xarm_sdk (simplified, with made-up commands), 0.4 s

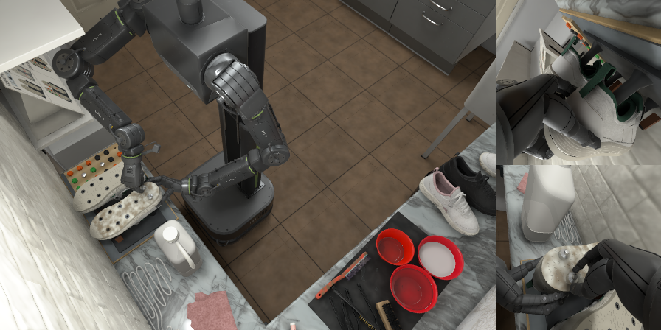R 397 81 188, -7 -2 -100, 76 65 -6, 9, tips 6 24 104, 14 53 106, 6 38 52, -9 35 47, -18 34 43. L 390 93 124, 100 0 7, 0 100 0, 66, tips 13 7 104, 18 -69 106, 4 -73 106, -10 -75 102, -23 -71 92. Base. Camera 463 710 1271, -32 -37 -87, -76 65 0
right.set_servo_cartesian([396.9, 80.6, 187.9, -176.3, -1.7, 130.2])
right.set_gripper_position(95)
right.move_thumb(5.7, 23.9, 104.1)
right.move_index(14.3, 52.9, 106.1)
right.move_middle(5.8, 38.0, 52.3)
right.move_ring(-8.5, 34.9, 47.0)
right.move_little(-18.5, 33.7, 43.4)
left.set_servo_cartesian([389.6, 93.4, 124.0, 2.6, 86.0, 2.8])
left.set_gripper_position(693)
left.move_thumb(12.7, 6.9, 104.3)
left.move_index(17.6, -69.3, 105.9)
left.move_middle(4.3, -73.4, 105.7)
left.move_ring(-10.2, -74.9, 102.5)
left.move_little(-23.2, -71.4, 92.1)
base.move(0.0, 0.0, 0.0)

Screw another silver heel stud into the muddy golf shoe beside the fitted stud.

right.set_servo_cartesian([405.8, 41.8, 220.7, -176.3, -1.5, 126.6])
right.set_gripper_position(148)
right.move_thumb(10.9, 19.4, 104.1)
right.move_index(12.8, 58.7, 104.9)
right.move_middle(4.8, 36.4, 60.3)
right.move_ring(-8.5, 33.8, 52.0)
right.move_little(-17.7, 32.7, 47.3)
left.set_servo_cartesian([390.0, 93.6, 124.1, 2.2, 86.0, 2.4])
left.set_gripper_position(537)
left.move_thumb(12.8, -4.6, 106.3)
left.move_index(17.0, -63.3, 105.4)
left.move_middle(4.3, -67.8, 105.2)
left.move_ring(-10.2, -72.8, 102.5)
left.move_little(-22.7, -69.8, 92.1)
base.move(0.0, -0.1, 0.0)
